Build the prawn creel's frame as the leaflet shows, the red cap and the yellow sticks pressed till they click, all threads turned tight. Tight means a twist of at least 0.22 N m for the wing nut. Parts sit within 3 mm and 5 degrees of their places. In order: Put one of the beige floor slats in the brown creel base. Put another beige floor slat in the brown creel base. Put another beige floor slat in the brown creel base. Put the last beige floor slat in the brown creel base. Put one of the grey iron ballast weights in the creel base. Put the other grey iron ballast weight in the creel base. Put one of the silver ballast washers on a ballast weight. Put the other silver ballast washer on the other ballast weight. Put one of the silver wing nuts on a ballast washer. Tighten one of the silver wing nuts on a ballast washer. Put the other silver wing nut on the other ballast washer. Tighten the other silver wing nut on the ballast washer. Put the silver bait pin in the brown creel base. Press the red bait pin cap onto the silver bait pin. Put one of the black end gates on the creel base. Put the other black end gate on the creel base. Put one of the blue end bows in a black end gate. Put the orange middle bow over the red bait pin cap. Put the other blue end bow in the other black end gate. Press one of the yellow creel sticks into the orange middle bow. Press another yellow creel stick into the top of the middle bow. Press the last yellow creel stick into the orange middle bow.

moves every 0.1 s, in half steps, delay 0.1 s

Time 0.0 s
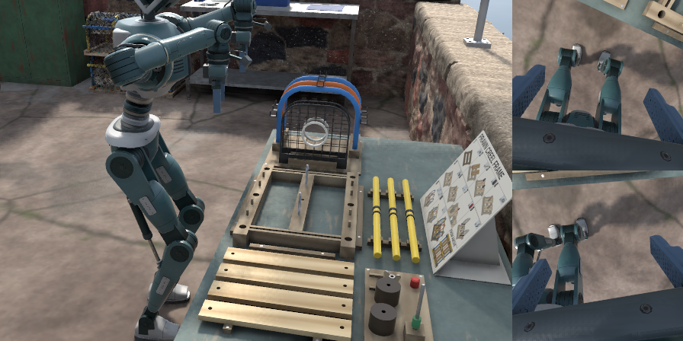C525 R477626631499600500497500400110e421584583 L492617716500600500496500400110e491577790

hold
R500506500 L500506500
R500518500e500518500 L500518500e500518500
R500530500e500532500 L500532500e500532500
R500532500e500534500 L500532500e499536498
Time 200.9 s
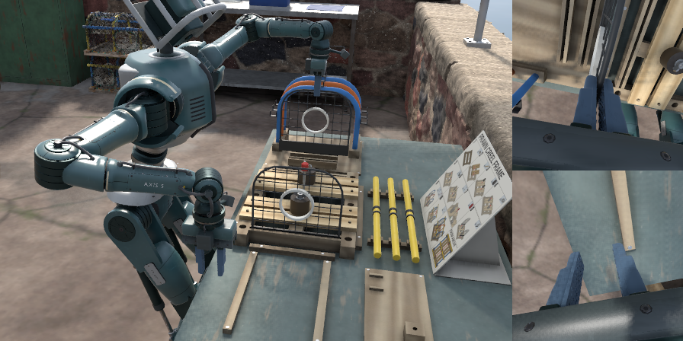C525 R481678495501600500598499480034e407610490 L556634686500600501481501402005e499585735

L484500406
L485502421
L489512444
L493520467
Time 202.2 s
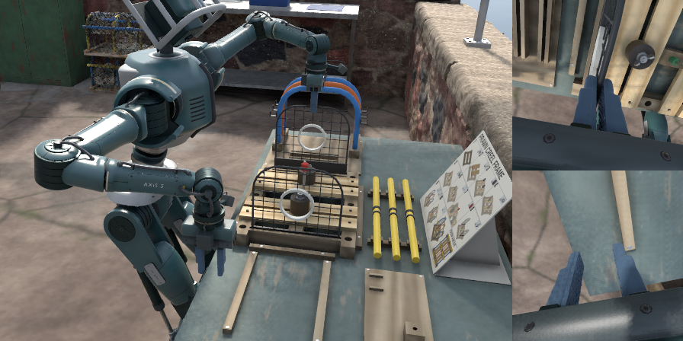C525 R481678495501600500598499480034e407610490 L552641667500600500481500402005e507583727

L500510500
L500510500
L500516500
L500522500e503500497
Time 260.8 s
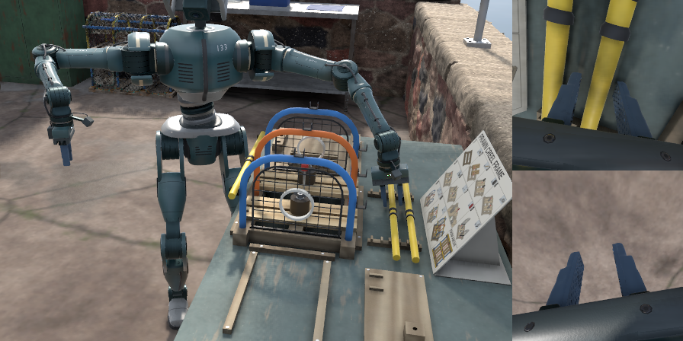C525 R354678639500600499517499401034e323610706 L615703622520598496404520519037e580615687

hold
hold
hold
hold
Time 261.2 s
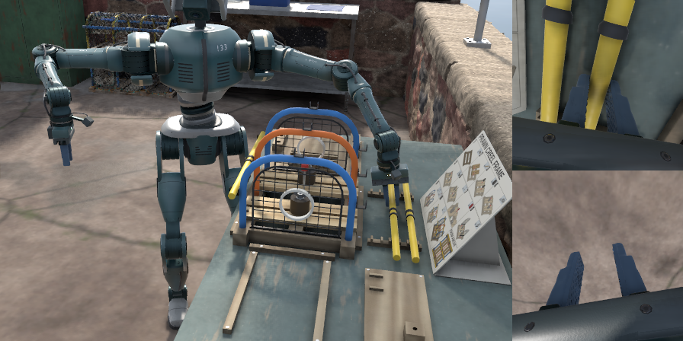C525 R354678639500600499517499401034e323610707 L615704622519598496404520519019e580615687

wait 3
L502486499
L502470499
L497448500501500502500
L490430501501500504500
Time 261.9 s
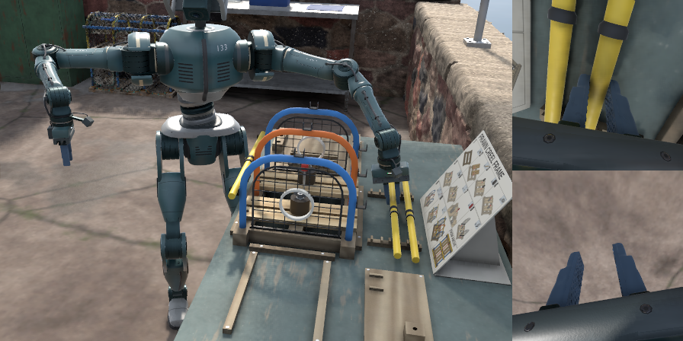C525 R354678639500600499517499401034e323610706 L615699622520598496404520519019e581612689

L486410502501500510500
L483398504500500513500
L483392504502500514500e507452520
L481390503503500513500
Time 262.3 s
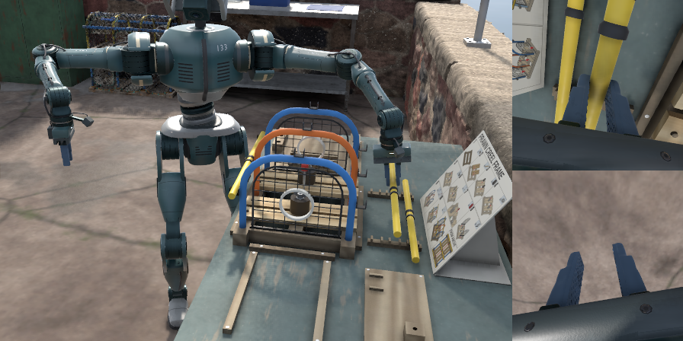C525 R354678639500600499517499401034e323610706 L612679623513599497403513520019e584603695

L477390501503500513500
L473394505502500512500
L461398507502500512500
L447406508502500509500
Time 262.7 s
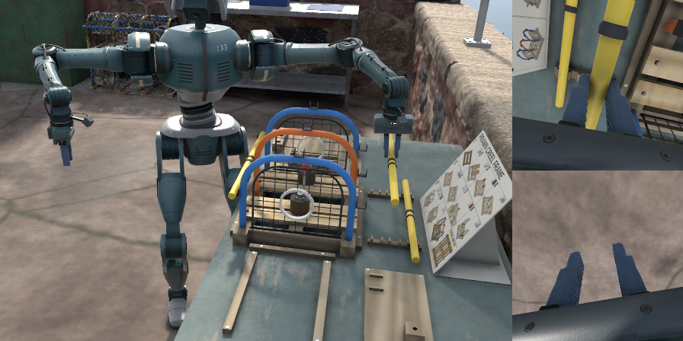C525 R354678639500600499517499401034e323610706 L607656624504600499402504520019e584595697

L431416511501500507500e502468524
L418428515e504472526
L409440517e502476521
L404448516e500478516
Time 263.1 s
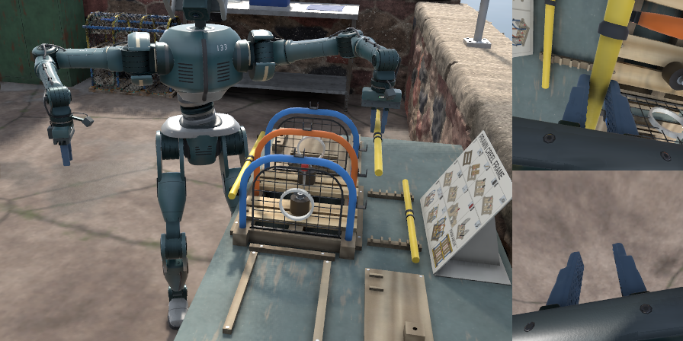C525 R354678639500600499517499401034e323610706 L591639627501600499402501520019e584589703

L404454516e498480510
L404460516500500503500e497484505
L408472518e497486503
L412484517501500502500e496488498
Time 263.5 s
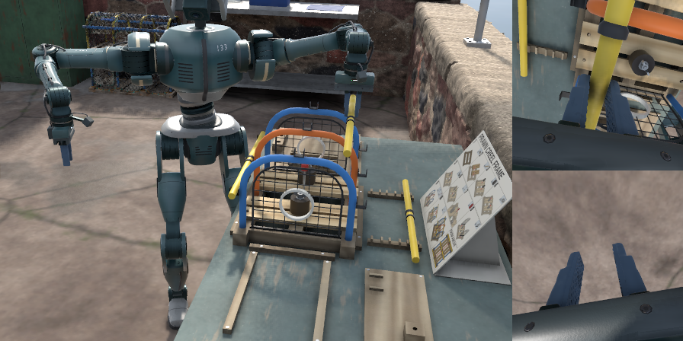C525 R354678639500600499517499401034e323610706 L571629631500600499402500520019e584586705

L418496517e496492495
L421504518e496492495
L429506518e496492495
L442504515e495492494
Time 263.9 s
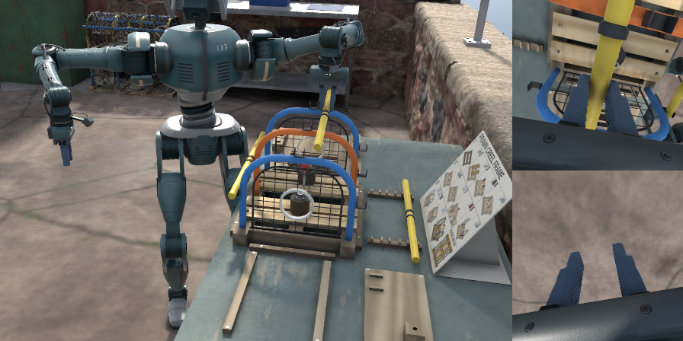C525 R354678639500600499517499401034e323610706 L552629635500600500402500520019e583584704

L460502508
L475502505
L488502502
hold
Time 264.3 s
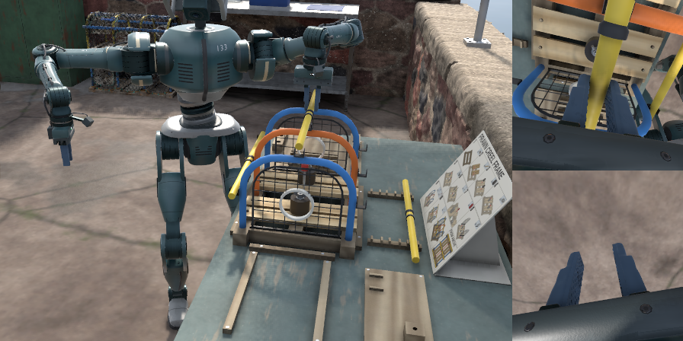C525 R354678639500600499517499401034e323610706 L546629637500600500402500520019e582583703

L500500500
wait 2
L502508499
L500514497
L502518499
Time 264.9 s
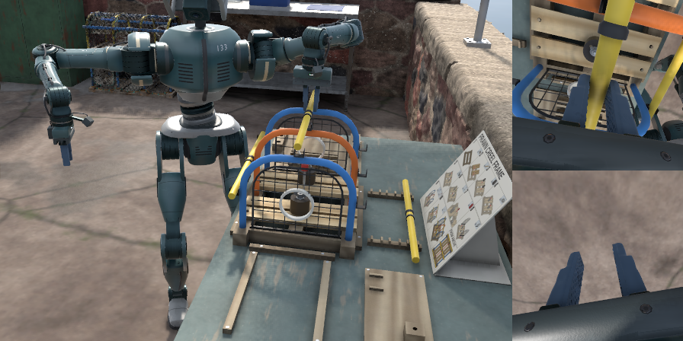C525 R354678639500600499517499401034e323610706 L546630637500600500402500520019e582583702

L500518500
L500518500
L502518499
L502516499
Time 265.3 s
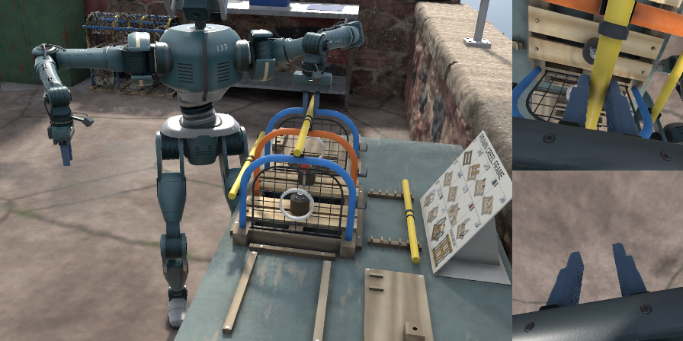C525 R354678639500600499517499401034e323610706 L546634637500600500402500520019e583585702

L500514500
hold
L500502500
hold
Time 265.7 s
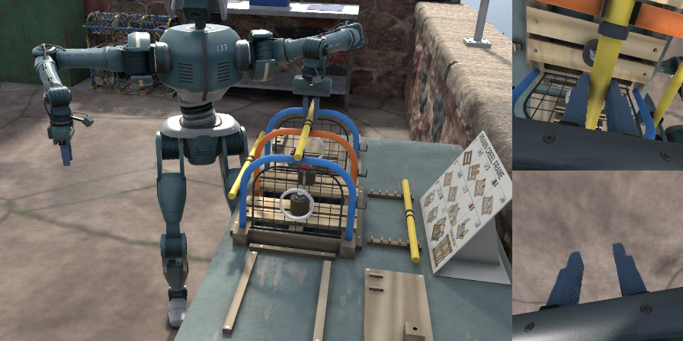C525 R354678639500600499517499401034e323610706 L546637636500600500402500520019e583586702

hold
L500506500
L500512500
L500520500
L500528500
L500532500
L500536503
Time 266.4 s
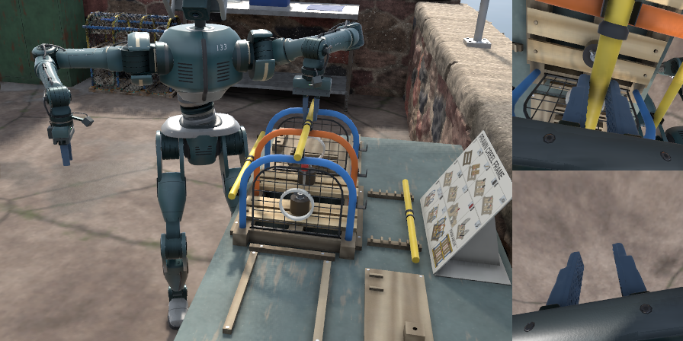C525 R354678639500600499517499401034e323610706 L546637636500600499402501520019e583586702

L500538503
L500536503
L501530504
L501522504
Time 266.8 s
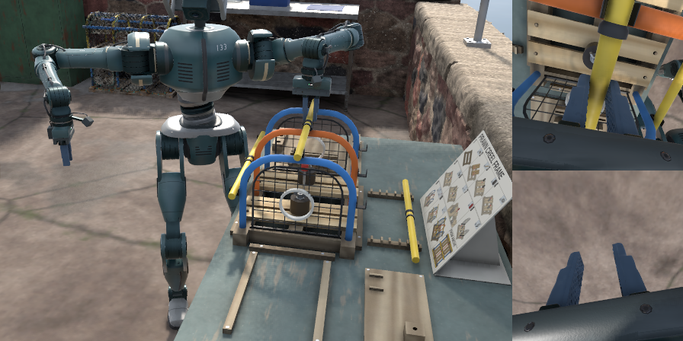C525 R354679639500600499517499401034e323610706 L546637636500600498402501520019e583586703

L500510503
L500498503
L500492503e496488498
L500488503
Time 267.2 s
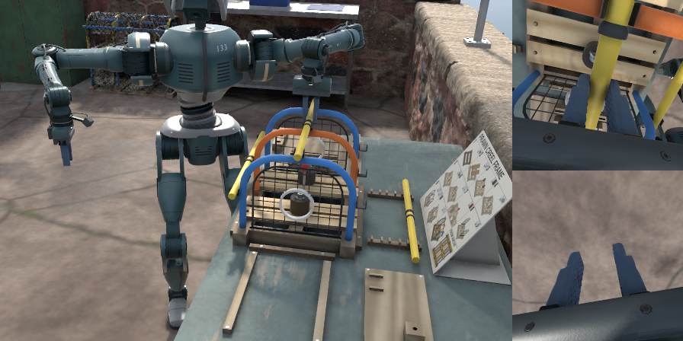C525 R354678639500600499517499401034e323610707 L546637636500600499402500519019e583586703

L500488503503500500500
hold
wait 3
L500502503
L500506503
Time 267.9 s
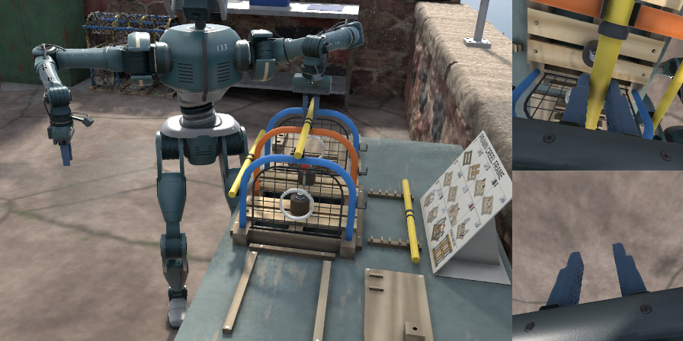C525 R354678639500600499517499401034e323610707 L546635636500600499402500519019e583585703

L501508502
L501508502503500500518
hold
hold
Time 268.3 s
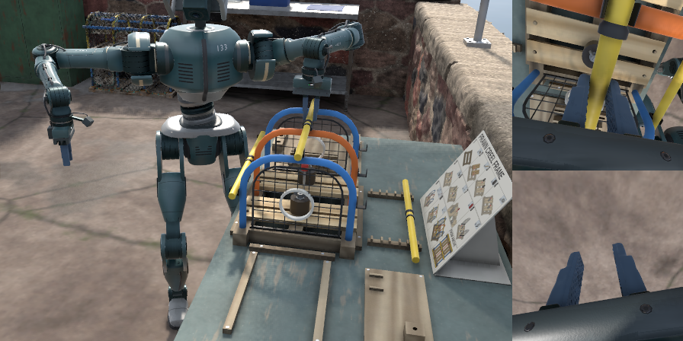C525 R354678639500600499517499401034e323610706 L546637636500600499402500519027e583585703

hold
L500498500
L500488500
L500474500
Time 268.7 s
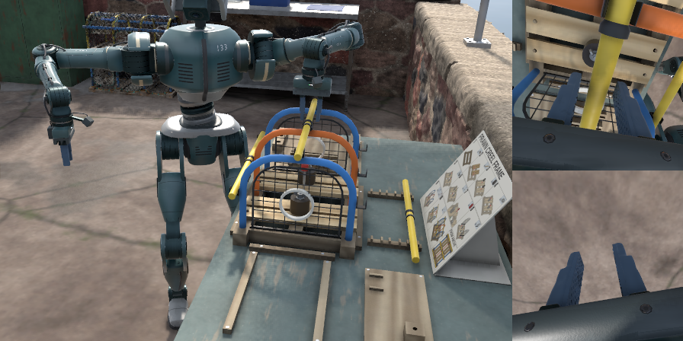C525 R354678639500600499517499401034e323610706 L546637636500600500402500519037e583585702

L502460499
L509452498499500498500
L527464495498500494500
L552484493498500488500
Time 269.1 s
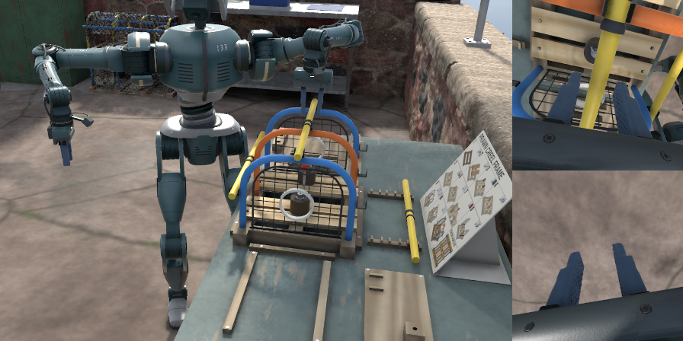C525 R354678639500600499517499401034e323610706 L547628636501600499402501519037e582583703

L578504487499500483500e503502510
L597514481496500480500e505506509
L605518482496500477500e508510512
L608522482495500475500e508514509
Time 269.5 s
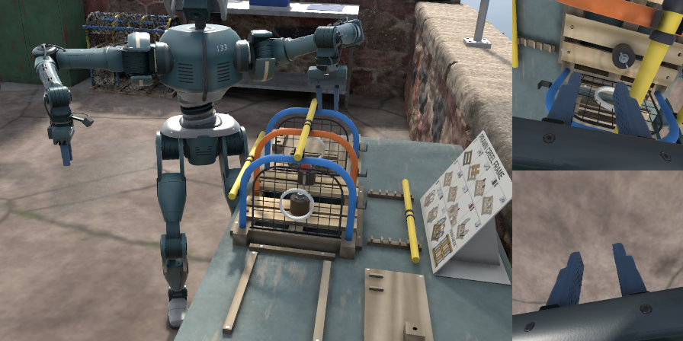C525 R354678639500600499517499401034e323610706 L565629633513599497403514519037e584584705

L605528482495500475500e506514508
L602534481495500478500e507516505
L597546481497500481500e506518500
L589556482497500484500
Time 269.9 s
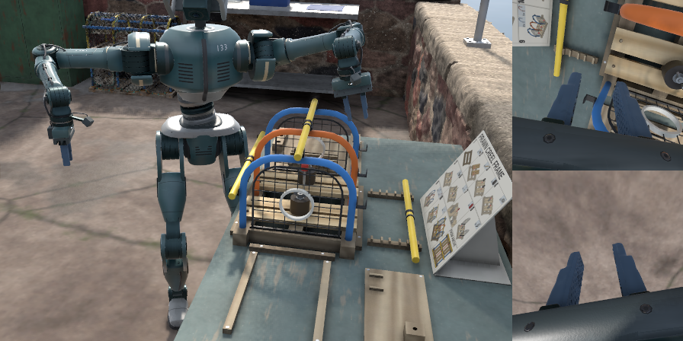C525 R354678639500600499517499401034e323610706 L587635629529596494406529518037e585588706

L581570484497500487500
L569578486498500491500
L558586488499500496500
L551590489
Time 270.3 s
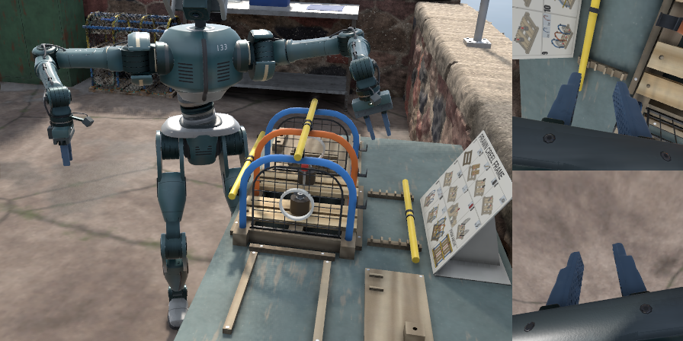C525 R354678639500600499517499401034e323610706 L603650625536593493409537518037e586594704

L546592490
L543592489
L541588489
L538578492
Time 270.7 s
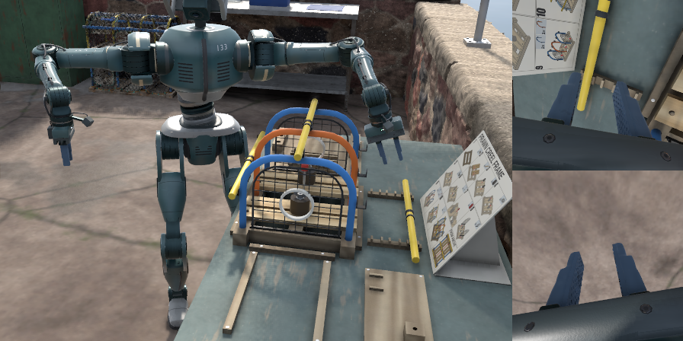C525 R354678639500600499517499401034e323610706 L613670623536593493409537518037e585601699

L530564493499502498500
L525550495
L515532496
L509520498
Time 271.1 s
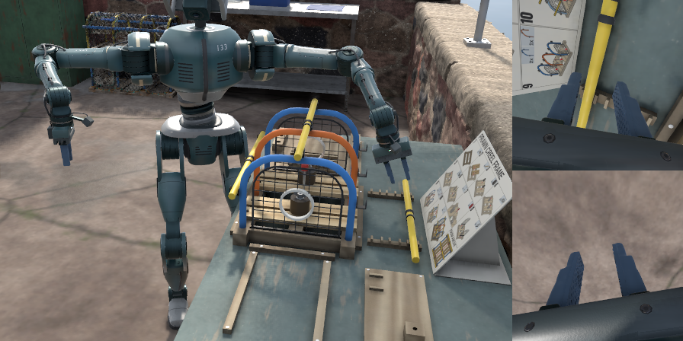C525 R354678639500600499517499401034e323610706 L619683622536593493409537519037e584606695

L504508499
hold
hold
L504510499
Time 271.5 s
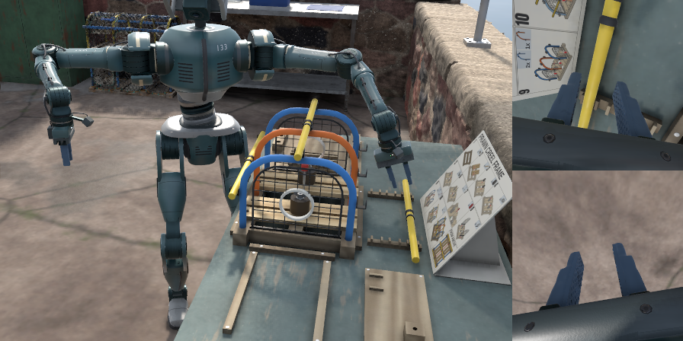C525 R354678639500600499517499401034e323610706 L620685621536593492409537519037e584607694

L509522498
L516538497501500502500
L521548498500498503500
L519548497
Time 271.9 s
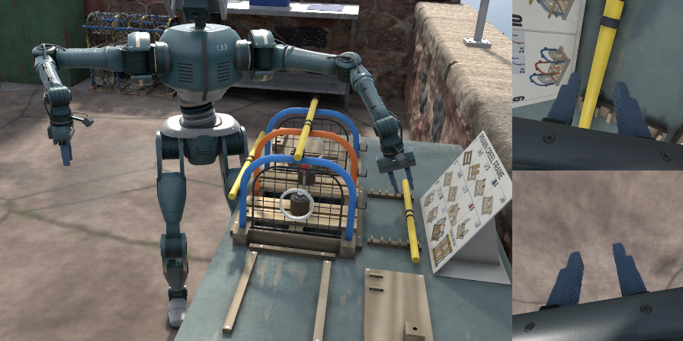C525 R354678639500600499517499401034e323610706 L623692621535593493408536518037e582611690

L516540497
L513534497
L513532497
L512526498
